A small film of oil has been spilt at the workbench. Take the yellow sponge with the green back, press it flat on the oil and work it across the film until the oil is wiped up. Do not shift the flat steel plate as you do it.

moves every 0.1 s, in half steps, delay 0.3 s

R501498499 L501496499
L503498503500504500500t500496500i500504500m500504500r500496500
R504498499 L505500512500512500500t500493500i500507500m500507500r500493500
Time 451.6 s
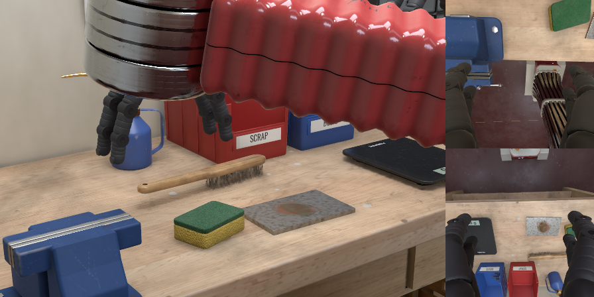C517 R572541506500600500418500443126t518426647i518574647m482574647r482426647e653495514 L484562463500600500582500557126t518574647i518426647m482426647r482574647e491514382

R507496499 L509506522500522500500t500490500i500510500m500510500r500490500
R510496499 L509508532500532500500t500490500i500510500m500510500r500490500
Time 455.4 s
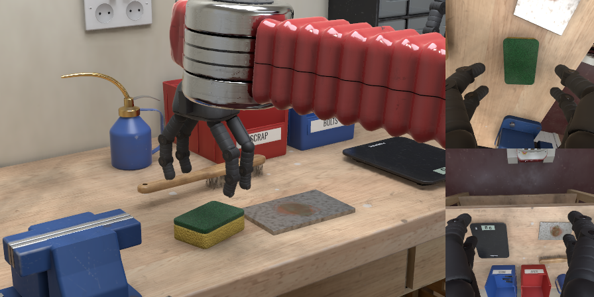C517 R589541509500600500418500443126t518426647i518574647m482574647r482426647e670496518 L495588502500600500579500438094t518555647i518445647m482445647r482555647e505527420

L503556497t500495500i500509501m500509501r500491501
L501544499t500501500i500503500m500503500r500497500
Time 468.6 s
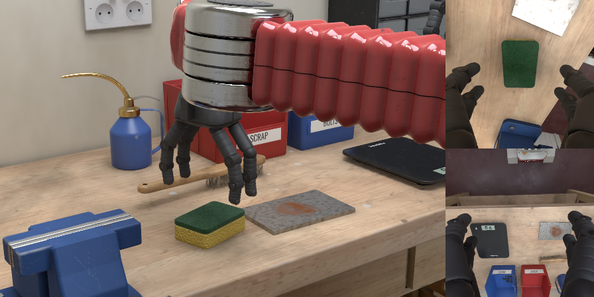C517 R589541509500600500418500443126t518426647i518574647m482574647r482426647e670496518 L495588502500600500578500438112t518564647i518436647m482436647r482564647e505528420

L501460499t500503499r500501500
hold
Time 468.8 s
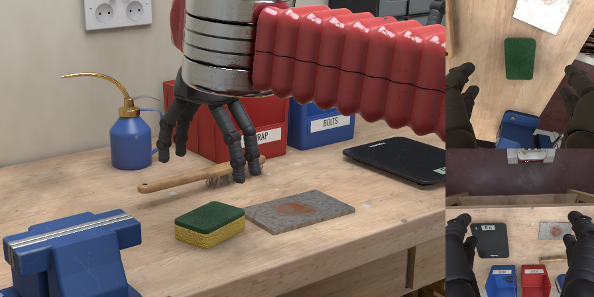C517 R589541509500600500418500443126t518426647i518574647m482574647r482426647e670496518 L495580502500600500578500438125t518570647i518429647m482429647r482572647e505524420

L501494499
L501498499
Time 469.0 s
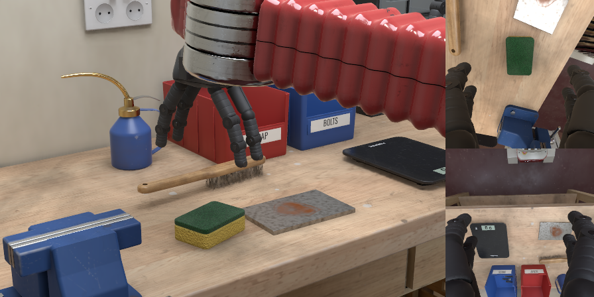C517 R589541509500600500418500443126t518426647i518574647m482574647r482426647e670496518 L495575502500600500578500438126t518574647i518425647m482426647r482574647e506521420

hold
hold
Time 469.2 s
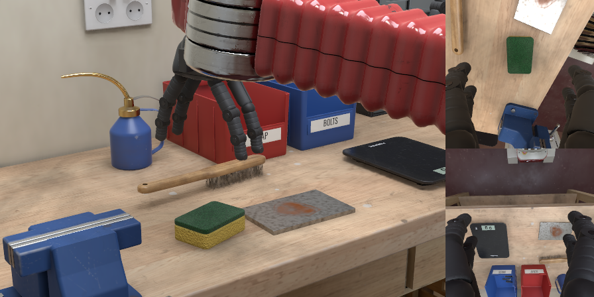C517 R589541509500600500418500443126t518426647i518574647m482574647r482426647e670496518 L495574502500600500578500438126t518574647i518425647m482426647r482574647e506520421

hold
hold
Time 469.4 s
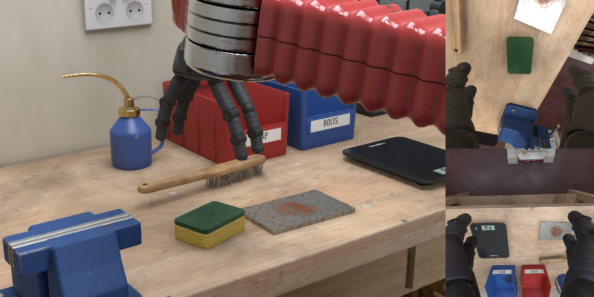C517 R589541509500600500418500443126t518426647i518574647m482574647r482426647e670496518 L495574502500600500578500438126t518574647i518426647m482426647r482574647e506520421

hold
hold
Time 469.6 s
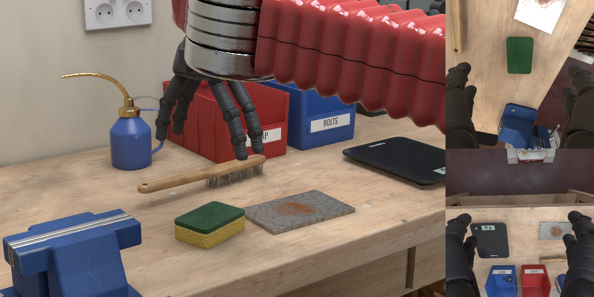C517 R589541509500600500418500443126t518426647i518574647m482574647r482426647e670496518 L495574502500600500578500438126t518574647i518426647m482426647r482574647e506520421

hold
hold
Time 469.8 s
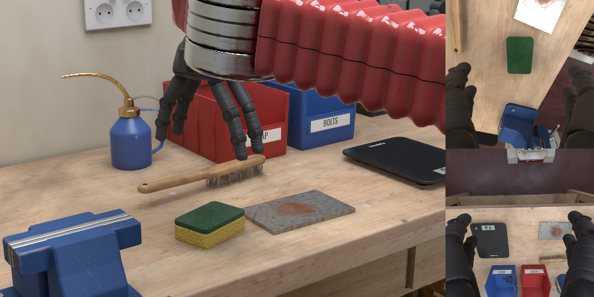C517 R589541509500600500418500443126t518426647i518574647m482574647r482426647e670496518 L495574502500600500578500438126t518574647i518426647m482426647r482574647e506520421

hold
hold
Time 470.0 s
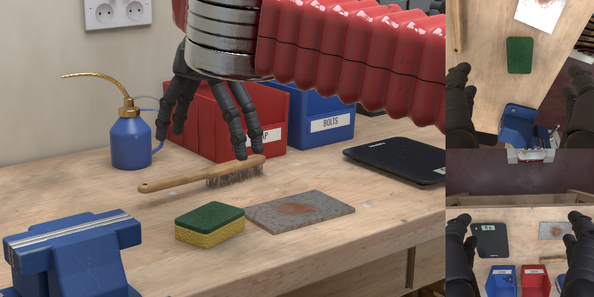C517 R589541509500600500418500443126t518426647i518574647m482574647r482426647e670496518 L495574502500600500578500438126t518574647i518426647m482426647r482574647e506520421

hold
hold
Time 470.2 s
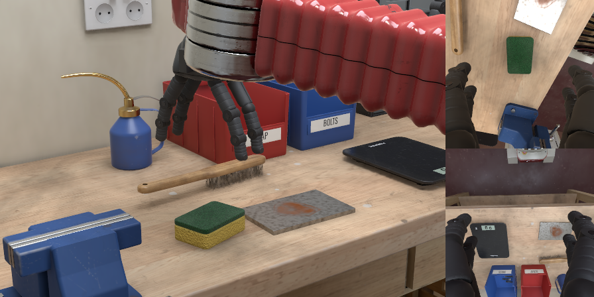C517 R589541509500600500418500443126t518426647i518574647m482574647r482426647e670496518 L495574502500600500578500438126t518574647i518426647m482426647r482574647e506520421

hold
hold
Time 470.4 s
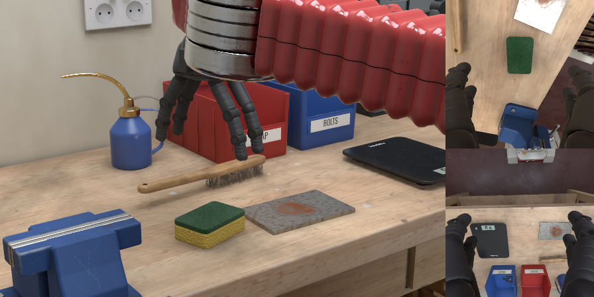C517 R589541509500600500418500443126t518426647i518574647m482574647r482426647e670496518 L495574502500600500578500438126t518574647i518426647m482426647r482574647e506520421

hold
hold
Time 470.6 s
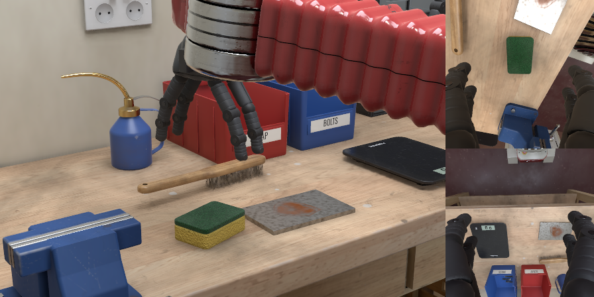C517 R589541509500600500418500443126t518426647i518574647m482574647r482426647e670496518 L495574502500600500578500438126t518574647i518426647m482426647r482574647e506520421

done
